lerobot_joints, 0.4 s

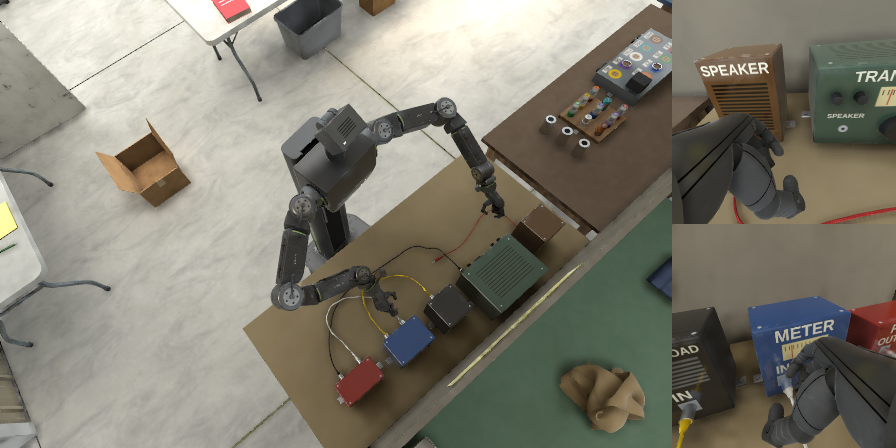R joints 74 62 -111 126 1 -64 159, 503 -201 112, 49 50 -71, 71 -70 0, 20, tips 13 17 91, 14 62 91, 5 36 62, -8 34 55, -18 33 50. L joints 49 70 -73 88 86 -17 38, 564 352 76, 17 -55 -82, -97 -26 -2, 15, tips 14 -20 90, 14 -59 92, 5 -36 62, -8 -34 55, -18 -33 50. Torso joints 800. Base. Camera 684 -518 1674, -34 24 -91, 74 66 -10
{"right_j1.pos": 74.4, "right_j2.pos": 62.0, "right_j3.pos": -110.9, "right_j4.pos": 126.1, "right_j5.pos": 0.6, "right_j6.pos": -63.7, "right_j7.pos": 159.1, "right_grip.pos": 25, "right_thumb_x.pos": 13.3, "right_thumb_y.pos": 16.7, "right_thumb_z.pos": 90.9, "right_index_x.pos": 14.0, "right_index_y.pos": 61.9, "right_index_z.pos": 91.5, "right_middle_x.pos": 5.4, "right_middle_y.pos": 36.3, "right_middle_z.pos": 61.9, "right_ring_x.pos": -8.1, "right_ring_y.pos": 33.6, "right_ring_z.pos": 55.4, "right_little_x.pos": -17.6, "right_little_y.pos": 33.0, "right_little_z.pos": 49.8, "left_j1.pos": 49.1, "left_j2.pos": 70.1, "left_j3.pos": -73.5, "left_j4.pos": 87.7, "left_j5.pos": 85.6, "left_j6.pos": -17.5, "left_j7.pos": 38.0, "left_grip.pos": 18, "left_thumb_x.pos": 14.0, "left_thumb_y.pos": -20.1, "left_thumb_z.pos": 90.4, "left_index_x.pos": 14.0, "left_index_y.pos": -58.8, "left_index_z.pos": 91.6, "left_middle_x.pos": 5.2, "left_middle_y.pos": -36.3, "left_middle_z.pos": 62.1, "left_ring_x.pos": -8.4, "left_ring_y.pos": -33.7, "left_ring_z.pos": 55.2, "left_little_x.pos": -18.1, "left_little_y.pos": -32.9, "left_little_z.pos": 49.9, "t1.pos": 799.7, "forward.pos": 0.0, "left.pos": 0.0, "turn_left.pos": 0.0}

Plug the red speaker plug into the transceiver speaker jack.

{"right_j1.pos": 74.4, "right_j2.pos": 62.0, "right_j3.pos": -110.9, "right_j4.pos": 126.0, "right_j5.pos": 0.7, "right_j6.pos": -63.6, "right_j7.pos": 159.1, "right_grip.pos": 25, "right_thumb_x.pos": 13.2, "right_thumb_y.pos": 16.8, "right_thumb_z.pos": 90.9, "right_index_x.pos": 13.9, "right_index_y.pos": 62.7, "right_index_z.pos": 91.7, "right_middle_x.pos": 5.5, "right_middle_y.pos": 36.3, "right_middle_z.pos": 61.9, "right_ring_x.pos": -8.2, "right_ring_y.pos": 33.6, "right_ring_z.pos": 55.4, "right_little_x.pos": -17.4, "right_little_y.pos": 33.0, "right_little_z.pos": 49.9, "left_j1.pos": 41.9, "left_j2.pos": 71.1, "left_j3.pos": -64.8, "left_j4.pos": 79.9, "left_j5.pos": 119.5, "left_j6.pos": -29.2, "left_j7.pos": -9.7, "left_grip.pos": 19, "left_thumb_x.pos": 14.1, "left_thumb_y.pos": -19.5, "left_thumb_z.pos": 91.0, "left_index_x.pos": 13.9, "left_index_y.pos": -58.9, "left_index_z.pos": 91.6, "left_middle_x.pos": 5.2, "left_middle_y.pos": -36.3, "left_middle_z.pos": 62.2, "left_ring_x.pos": -8.5, "left_ring_y.pos": -33.8, "left_ring_z.pos": 55.3, "left_little_x.pos": -17.9, "left_little_y.pos": -32.9, "left_little_z.pos": 50.0, "t1.pos": 799.7, "forward.pos": 0.0, "left.pos": 0.2, "turn_left.pos": 0.0}
